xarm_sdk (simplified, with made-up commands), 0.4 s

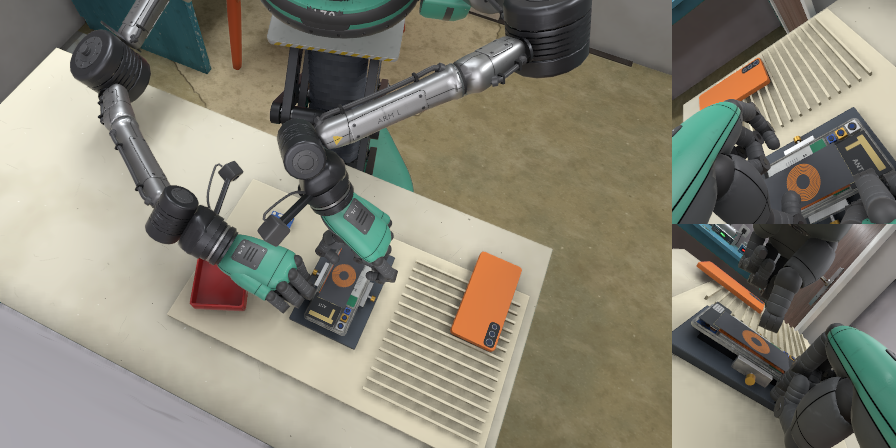R 623 58 27, 14 50 -86, 23 83 51, 0, tips 21 44 81, 17 48 125, 6 44 74, -10 40 67, -23 39 60. L 590 124 60, 12 -8 -99, -26 -96 5, 27, tips 16 -17 107, 16 -75 108, 6 -44 74, -10 -40 66, -22 -39 59. Base. Camera 836 131 720, -43 -6 -90, -18 98 2
right.set_servo_cartesian([622.6, 58.5, 27.0, 149.0, 0.1, 164.6])
right.set_gripper_position(0)
right.move_thumb(21.5, 44.3, 80.5)
right.move_index(17.1, 48.2, 124.5)
right.move_middle(6.0, 43.7, 74.2)
right.move_ring(-10.3, 40.3, 66.6)
right.move_little(-22.5, 38.6, 60.2)
left.set_servo_cartesian([590.1, 123.6, 59.7, 177.4, -8.1, -14.8])
left.set_gripper_position(239)
left.move_thumb(15.7, -17.4, 107.5)
left.move_index(16.2, -75.3, 107.7)
left.move_middle(6.0, -43.6, 73.8)
left.move_ring(-10.0, -40.1, 65.8)
left.move_little(-21.5, -38.9, 59.0)
base.move(0.0, 0.0, 0.0)

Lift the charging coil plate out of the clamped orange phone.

right.set_servo_cartesian([622.9, 59.1, 17.8, 149.7, 0.0, 164.7])
right.move_thumb(21.4, 44.4, 80.6)
right.move_index(17.1, 47.0, 124.5)
right.move_ring(-10.3, 40.3, 66.5)
right.move_little(-22.3, 38.6, 60.4)
left.set_servo_cartesian([593.8, 112.7, 45.4, 177.1, -8.2, -14.9])
left.set_gripper_position(236)
left.move_thumb(16.7, -17.9, 106.1)
left.move_index(16.3, -75.8, 107.6)
left.move_middle(6.9, -43.6, 74.3)
left.move_ring(-9.8, -40.1, 66.7)
left.move_little(-21.4, -38.9, 60.0)
